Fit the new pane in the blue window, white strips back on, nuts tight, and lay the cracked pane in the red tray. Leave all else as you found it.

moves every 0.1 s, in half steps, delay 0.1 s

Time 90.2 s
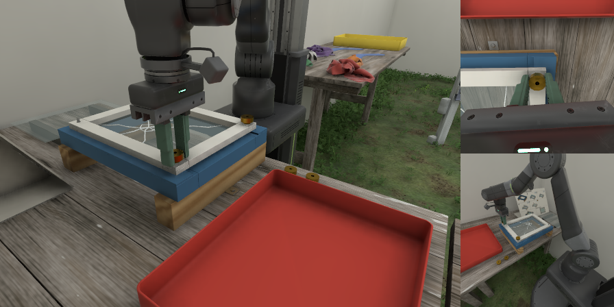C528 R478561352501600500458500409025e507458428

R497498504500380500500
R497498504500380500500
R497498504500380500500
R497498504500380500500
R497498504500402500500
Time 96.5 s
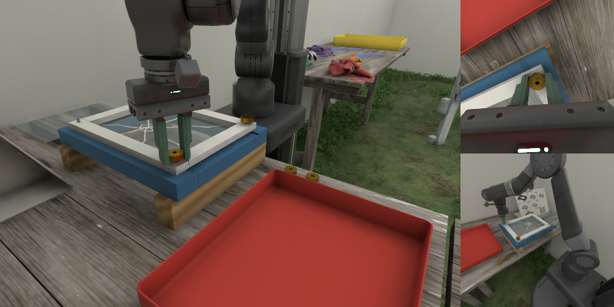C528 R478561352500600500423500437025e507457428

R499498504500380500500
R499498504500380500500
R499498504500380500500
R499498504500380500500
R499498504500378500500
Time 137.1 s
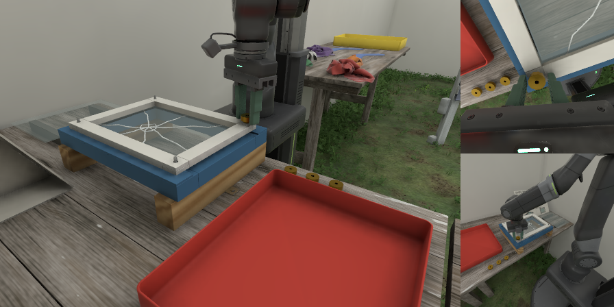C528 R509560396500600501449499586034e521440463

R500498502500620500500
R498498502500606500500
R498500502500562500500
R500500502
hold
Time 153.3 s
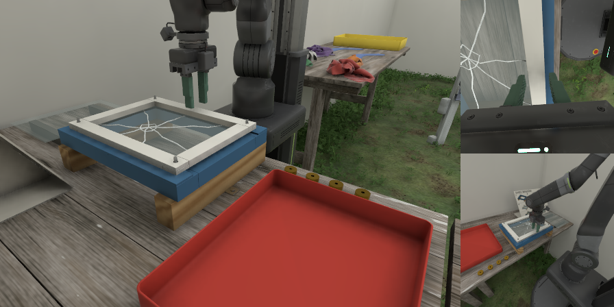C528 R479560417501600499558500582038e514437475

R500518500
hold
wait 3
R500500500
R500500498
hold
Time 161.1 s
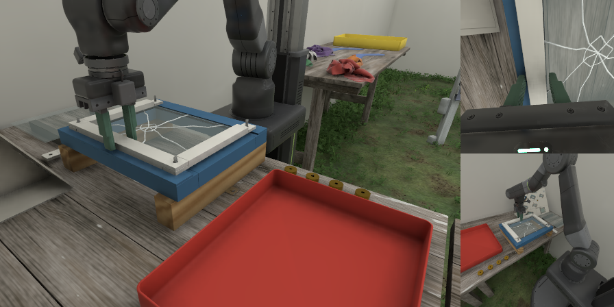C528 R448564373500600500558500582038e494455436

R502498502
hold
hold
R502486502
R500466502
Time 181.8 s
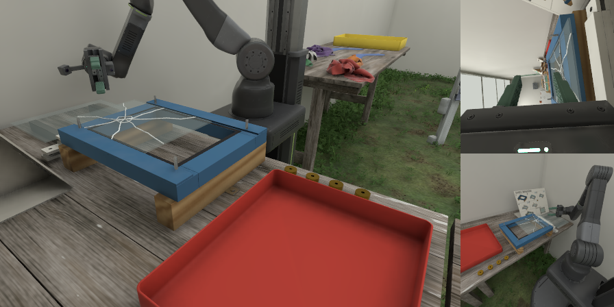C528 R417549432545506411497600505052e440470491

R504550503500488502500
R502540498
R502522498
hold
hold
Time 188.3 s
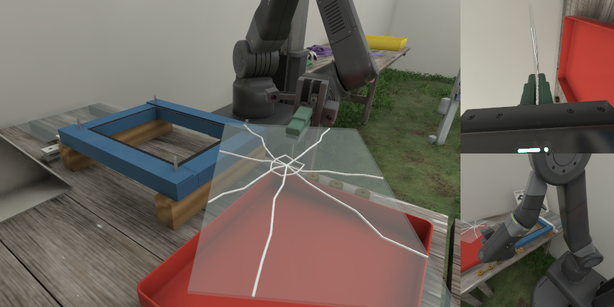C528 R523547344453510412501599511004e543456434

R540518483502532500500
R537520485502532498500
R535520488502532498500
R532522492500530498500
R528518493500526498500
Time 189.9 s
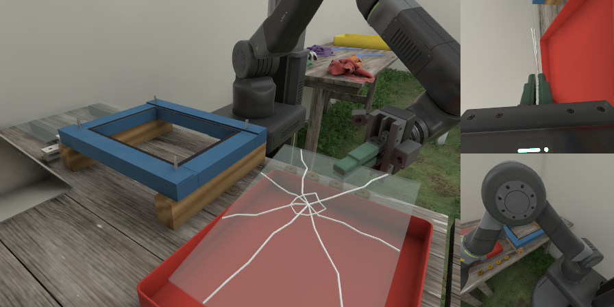C528 R539558338417520447513598517004e557472421

hold
hold
hold
R493508493503498496500
R487522483510498492500
R483524483512500492500
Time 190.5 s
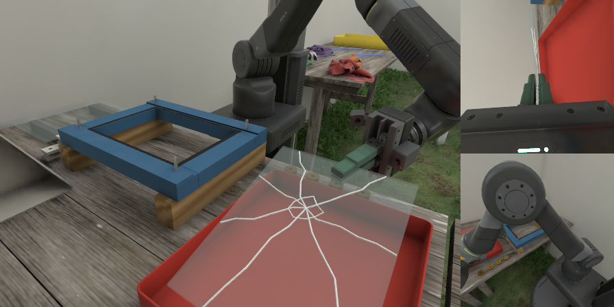C528 R538560337418524448515597520004e557472420

R488522488507502495500
R495512495502500498500
hold
hold
R500496502500500498540
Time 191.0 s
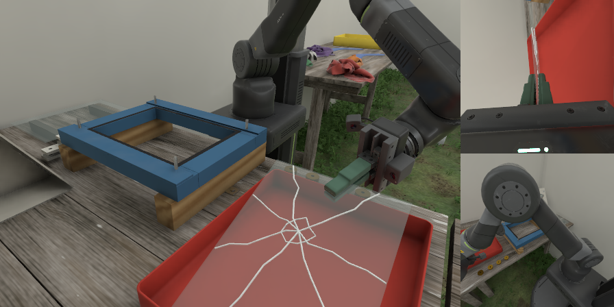C528 R536565334419531450520594527004e554473418

R500496502500500498540
R499498504498500500540
R500498502498500500540
R500496502498500500540
R500496502498500500539
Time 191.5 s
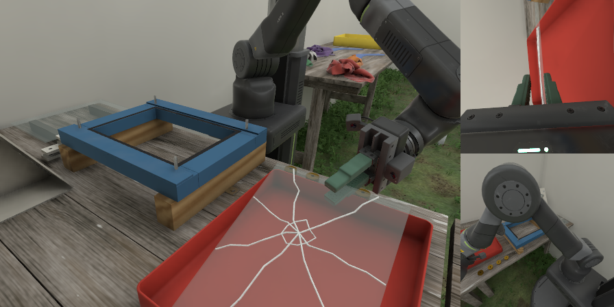C528 R536564334419532450520594528032e554473418

R499498504
hold
hold
hold
R500498502502500498500
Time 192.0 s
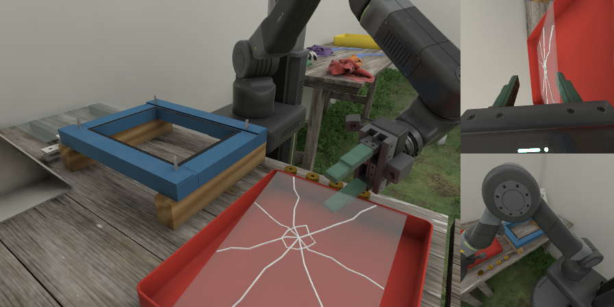C528 R536564334419532450520594527060e554473418

R500508500510500492500
R498518498517500485500
R496524497524500482500
R496528499526500480500
R496528499528500479500
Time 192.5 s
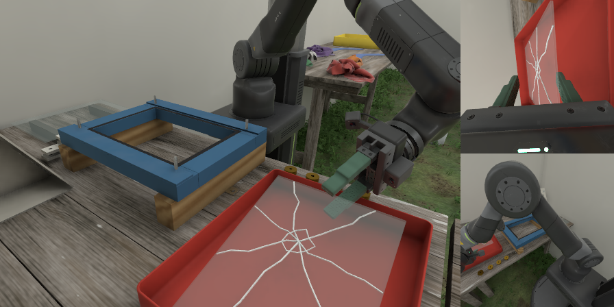C528 R535569334423546456530587540060e551472417

R498528502529500477500
R499524504529500477500
R503522507529500477500
R504520509529500477500
R506520513529500477500
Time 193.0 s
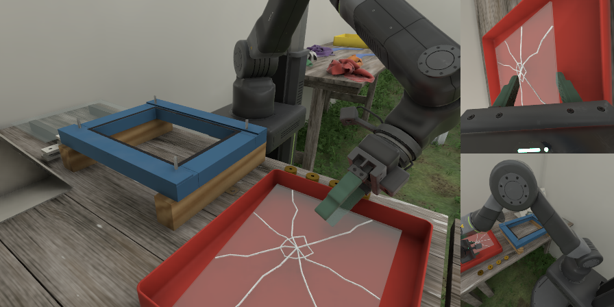C528 R536576334435571472545566560060e544472415

R509518516527500477500
R511516516527500477500
R513510519526500480500
R513500519521500484500
R509478516512500490500
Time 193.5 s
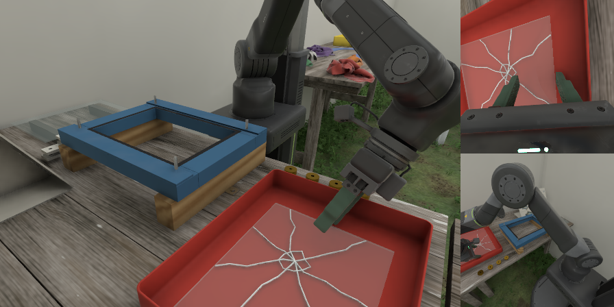C528 R538581338450586492555539573060e538474412

R504456513502500498500
R502436509491500506500
R503426507483500513500
R503422505479502516500
R501424504479502516500
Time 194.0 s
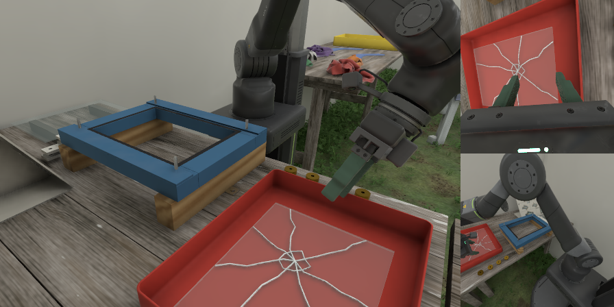C528 R540567340447584487554545571060e538467418

R501436504483500513500
R501452504488500510500
R499474504
R500490502498500502500
hold
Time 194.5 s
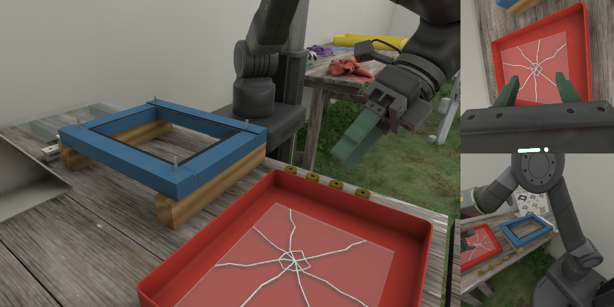C528 R540555340440577478550557565060e539461426

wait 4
R499500504
hold
hold
hold
R475486512491498517460
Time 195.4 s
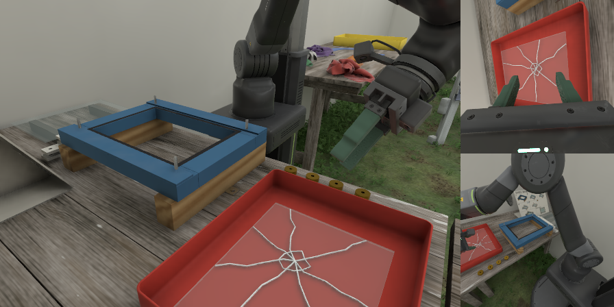C528 R540555340440577478550557565060e540461426

R447470525480496533500
R417456539470490549500
R395446548464484562500
R385444552463474566500
R384446554466466563500
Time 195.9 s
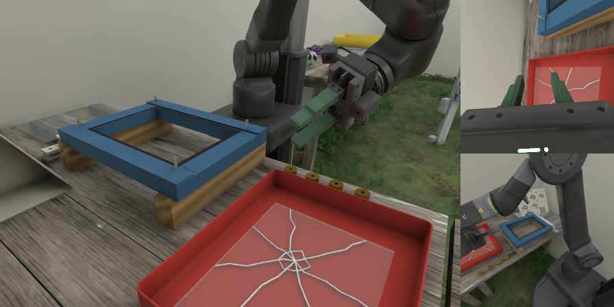C528 R521545349420541457516584551032e540455434

R383454557474460554500
R385464558481458545500
R385476558488458532500
R387486560494460521500
R384494564498464512500
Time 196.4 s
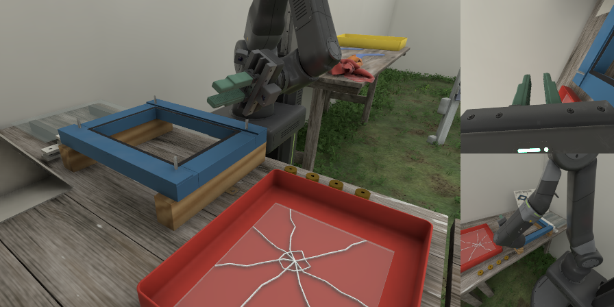C528 R490536363435499424465589530020e531449441

R386500566502470502500
R387502572501476492500
R390502579503480486500
R393504584503486482500
R396504588502490480500
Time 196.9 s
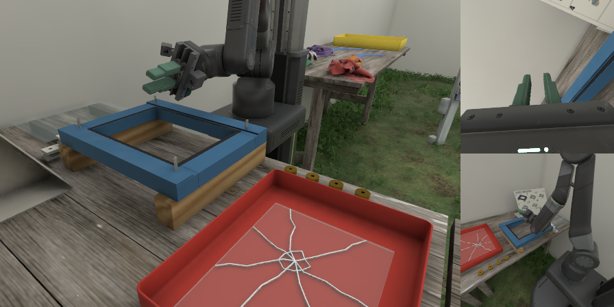C528 R460536381455503411463590521020e509446448

R399504591502494478500
R403504596502498476500
R408506601504502478500
R413506606504504478500
R420508611504506478500
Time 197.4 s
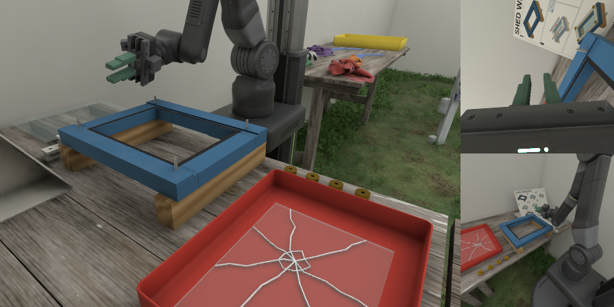C528 R433538406460514410482596523020e489444464

R427510619506508479500
R440514625508512481500
R451516629508516481500
R465518632506520481500
R475520636505524483500
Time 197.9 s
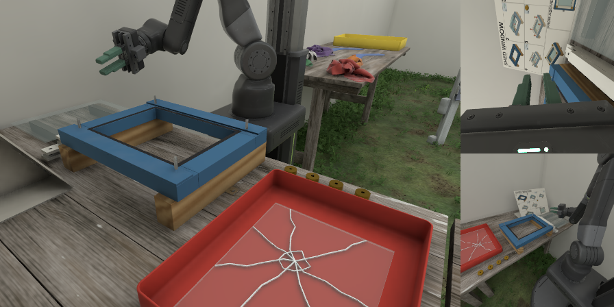C528 R416541439454527415503596529020e480443485

R485522634505526483500
R491520624503526484500
R496516597502520488500
R498512567501514492500
R498506532503508496500
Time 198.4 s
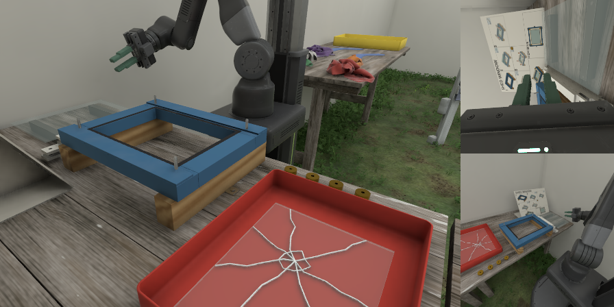C528 R413547471443536427522593529020e481443500

hold
hold
hold
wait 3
R503500496
hold
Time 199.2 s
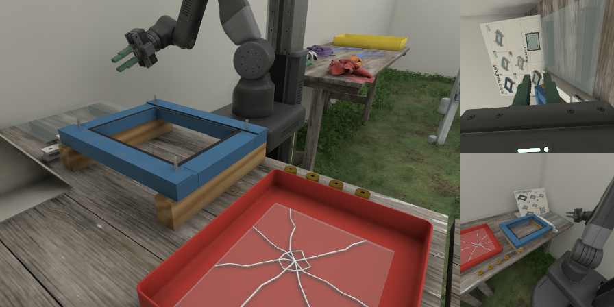C528 R412547473441538428524593529020e482443502

hold
hold
R504524503491508506500
R505550507483518515500
R506568511480524519500
R508570514480524521500
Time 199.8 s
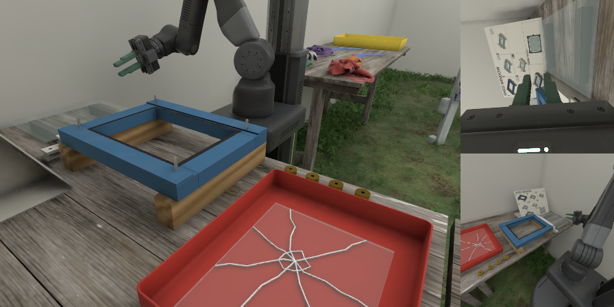C528 R413552474435530430521595521020e471447503

R505574515481524523500
R504578511484520521500
R503578507486516518500
R502568502489512514500
R496550497492506511500
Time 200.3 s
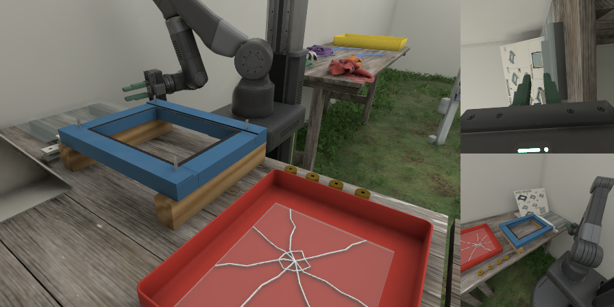C528 R414572477419506441505600503020e429484505

R484526487
R473506481
R468498476
R468498476
R470498478
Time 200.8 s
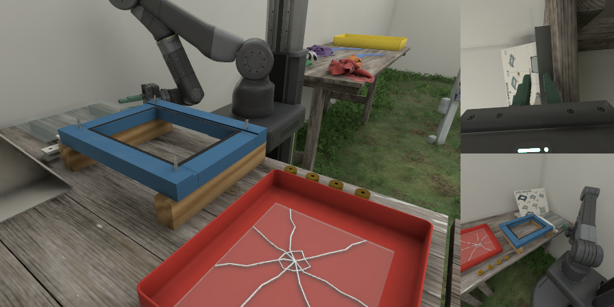C528 R409579474418500443500600500020e422496496

R477498483
R487498492
hold
hold
hold
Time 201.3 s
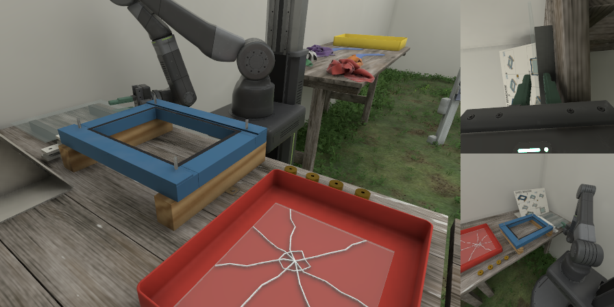C528 R403579470418500443500600500020e423494489

hold
hold
R504500501
hold
hold
R502498500500500502480
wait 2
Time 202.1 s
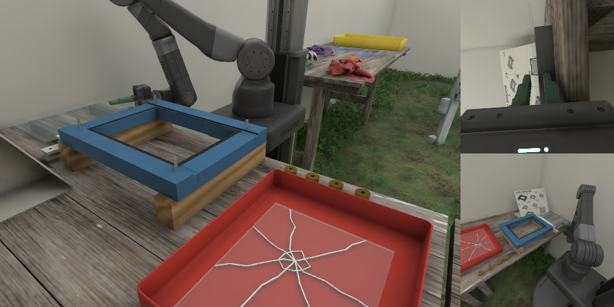C528 R404579470418500443500600500020e423494490

hold
hold
hold
R502498498500500500500
R502484498
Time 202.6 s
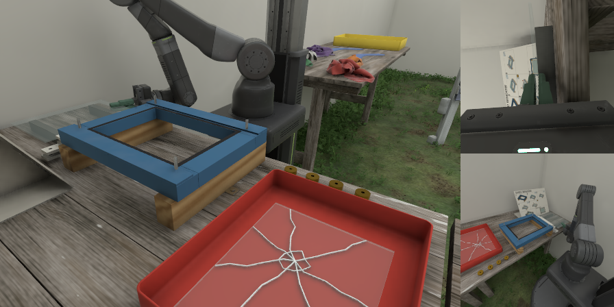C528 R404579471418500443500600500004e423494490

R502462498500500502500
R502436500497500504500
R502418500490500508500
R500414490490492508500
R499416475493482507500
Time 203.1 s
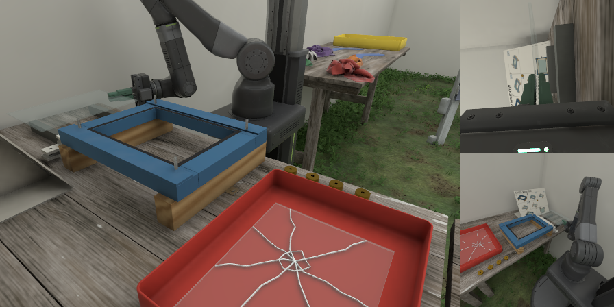C528 R404568470418501443501600500004e431480489

R500428465495472505500
R502444458495466505500
R504460456495466503500
R510472455495466503500
R516482456495464503500
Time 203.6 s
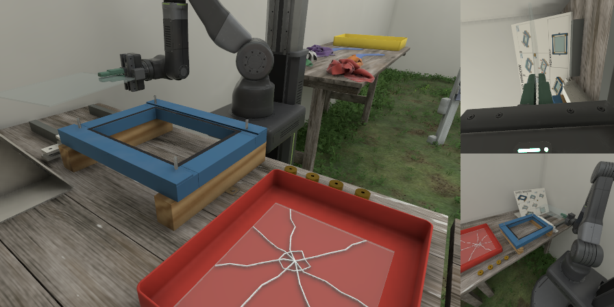C528 R404553461436499423500600499004e447463496

R520488459496464501500
R522492459496464501500
R522494457496464501500
R522496459496466499500
R523496462496466499500
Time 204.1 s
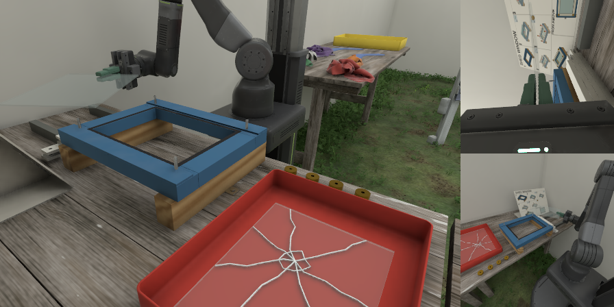C528 R409550449467500406500600500004e448462499

R525496462496464499500
R523496462496464499500
R523496462496466499500
R523496464496466499500
R523498466496464497500
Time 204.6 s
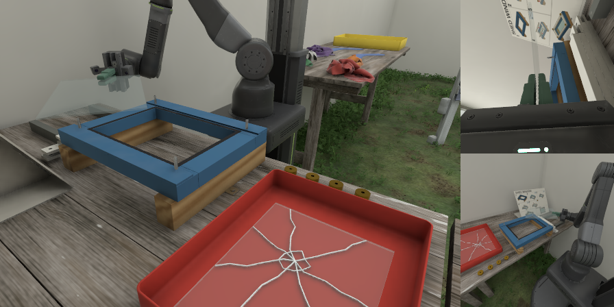C528 R415550439501502400500600502004e446464497

R523496466496464497500
R523496466496466499500
R523496466496466499500
R520496467496464497500
R520496469498466498500
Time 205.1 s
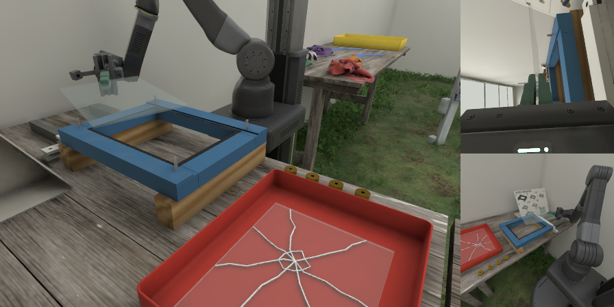C528 R421551429536503407499600503004e441468490

R517506475498472498500
R514516478498478498500
R508522487498488498500
R505524495
R504514501497500495500
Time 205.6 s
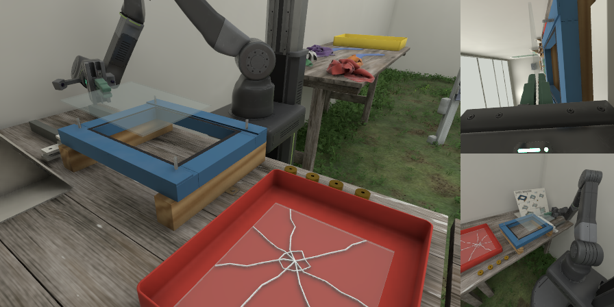C528 R424554423558505419498600505004e437474483

R504504501
R502496500497500495500
hold
R504496501497500495500
R504496501
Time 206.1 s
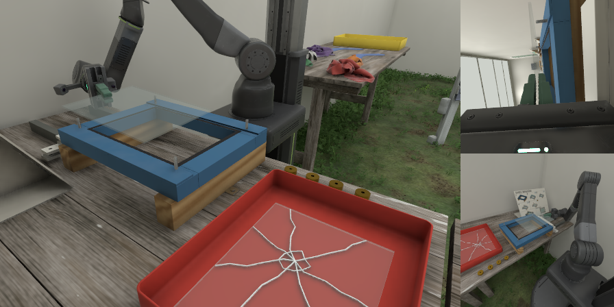C528 R424557423558505418498600505004e435476483

hold
R504494501497500495500
hold
hold
R502500502
R500504502
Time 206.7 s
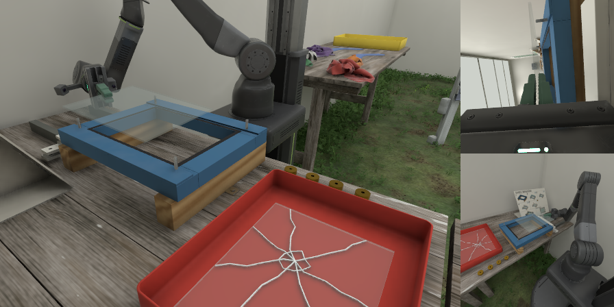C528 R424557423558504419499600505004e435476483

R500510502
R502514500
R504514501
R504512501495500495500
R504506501
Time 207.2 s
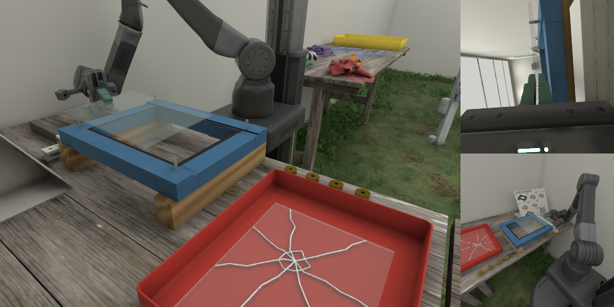C528 R424561423558505419499600505004e433479483

R502502500
R502498498498502498500
R502496498498504498500
hold
R502496500497502495500
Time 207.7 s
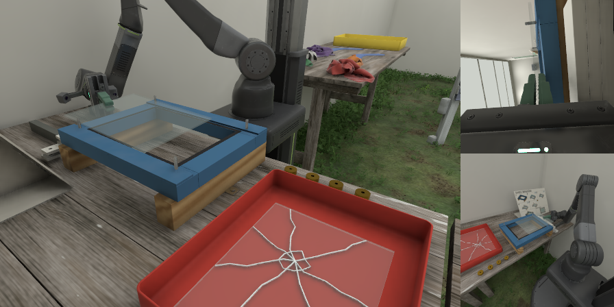C528 R424562423557504418499600505004e432480483

R502498500494502497500
R502500500492502499500
R502500500492502499500
R502500500492502499500
hold
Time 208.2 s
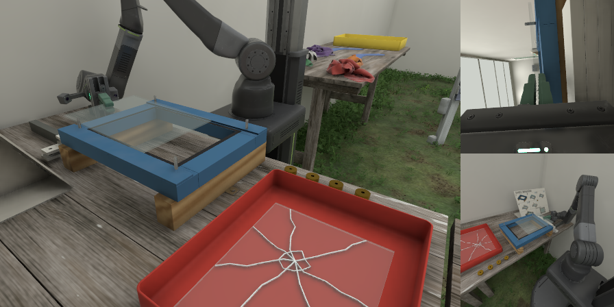C528 R424563423556503417498600503004e431481483

hold
R502496500496500497500
hold
R504496501
hold
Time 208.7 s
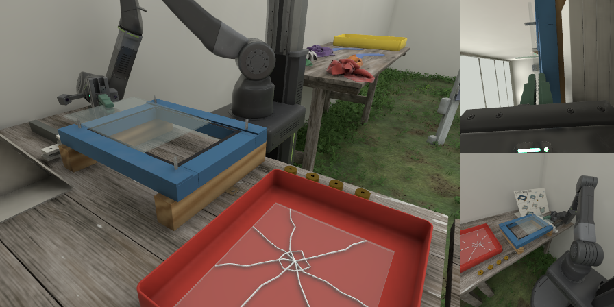C528 R424564423556502417498600501004e431481483

hold
hold
R502496500500500500534
hold
hold
hold
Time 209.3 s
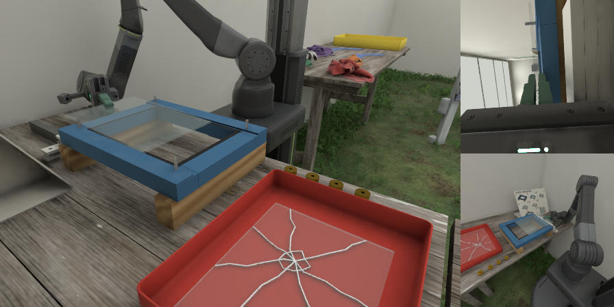C528 R424563423556503417497600502004e431481483

hold
hold
hold
hold
hold
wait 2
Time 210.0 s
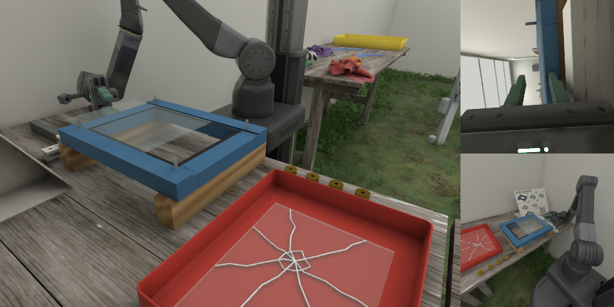C528 R424563423556502417498600502038e431481483

hold
R499498508
R490498521
R482496531
R479496535
R482496533
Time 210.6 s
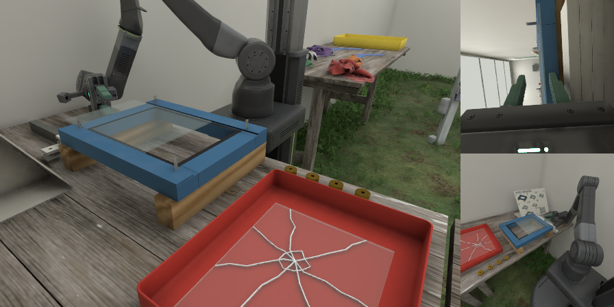C528 R421563427556502417498600501038e430482486

R482496529
R488482522502500502500
R494454511
R494430499504514503500
R488422486504542499500
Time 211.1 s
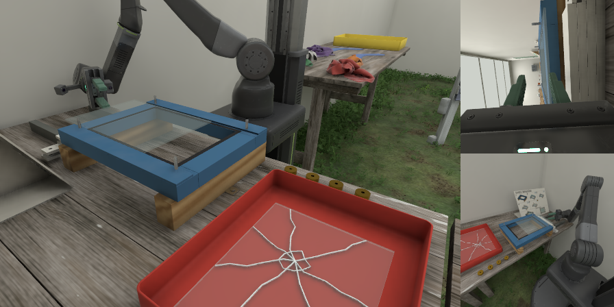C528 R417558433556503417497600502038e432479491

R480430476507566495500
R475454473511580494500
R473474472516584499500
R472484476526582505500
R475490481533576510500
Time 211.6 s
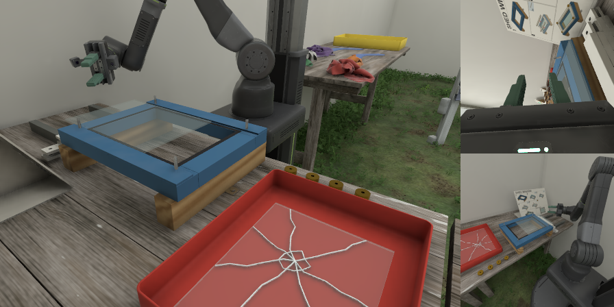C528 R411544428502511401503599511038e454458488

R478496488540570516500
R481500490546562515500
R489504496550548505500
R494508499550540495500
R498510502554534486500
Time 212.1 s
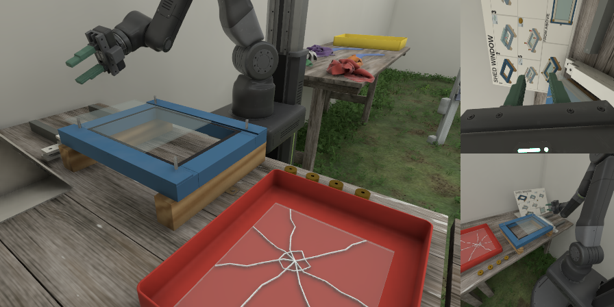C528 R405543424446541427508589544038e485442477

R510516502560524475500
R514518511564520465500
R515522517563518459500
R519528518558516452500
R525536519546512439500
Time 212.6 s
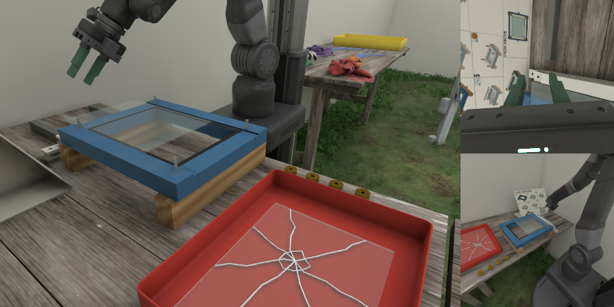C528 R407547427449582473539550577038e498439475

R532542516532510429500
R528548511518506438500
R517554505508502457500
R509552504502502478500
R504546501
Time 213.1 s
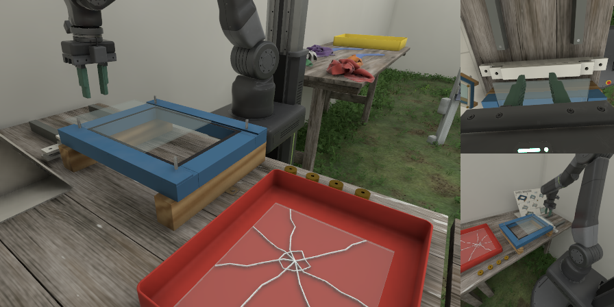C528 R413559431496600500558502582038e483446464

R502528500
R500510500500500500500
hold
R502498502
hold
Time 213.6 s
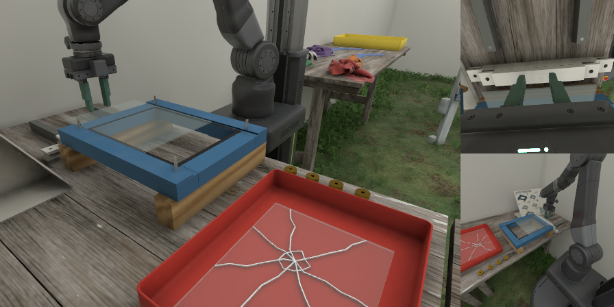C528 R414566431500600500558500581038e479448461

hold
hold
R500498500
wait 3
R511498496
R520498490
